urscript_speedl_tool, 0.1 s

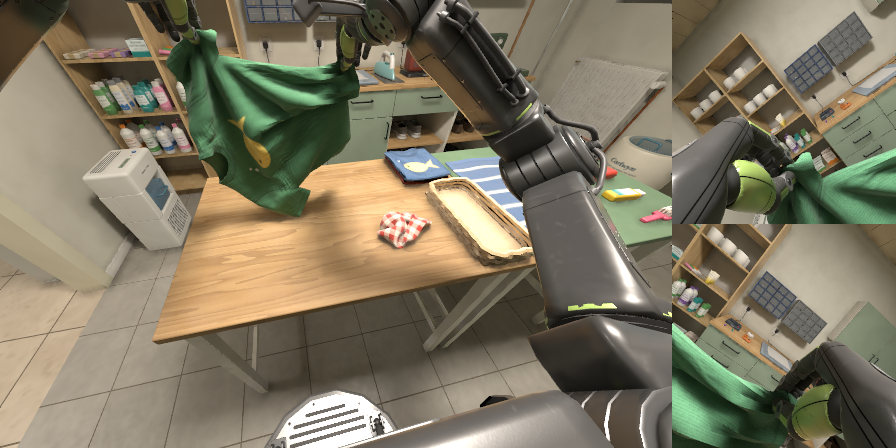R 16 91 536, -12 81 58, -18 -59 79, 0, tips 15 45 121, 19 59 125, 4 57 125, -12 52 122, -28 54 110. L -237 45 479, -13 80 59, 17 60 -78, 0, tips 17 -48 121, 22 -61 126, 4 -55 124, -13 -53 122, -28 -54 109. Base. Head -12 45. Camera 471, 0 71 71, 100 0 0

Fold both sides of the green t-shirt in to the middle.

speedl(in_tool([-0.001, 0.122, 0.011, -0.29, 0.00, 0.00]), a=5) # right
rq_move(255) # right
set_thumb([0.000, 0.000, 0.000]) # right
set_index([0.000, 0.000, 0.000]) # right
set_middle([0.000, 0.000, 0.000]) # right
set_ring([0.000, 0.000, 0.000]) # right
set_little([0.000, 0.000, 0.000]) # right
speedl(in_tool([-0.003, -0.119, 0.006, 0.24, 0.01, -0.01]), a=5) # left
rq_move(255) # left
set_thumb([0.000, 0.000, 0.000]) # left
set_index([0.000, 0.000, 0.000]) # left
set_middle([0.000, 0.000, 0.000]) # left
set_ring([0.000, 0.000, 0.000]) # left
set_little([0.000, 0.000, 0.000]) # left
set_base([0.000, 0.000, 0.00])
set_head([0.00, 0.00])
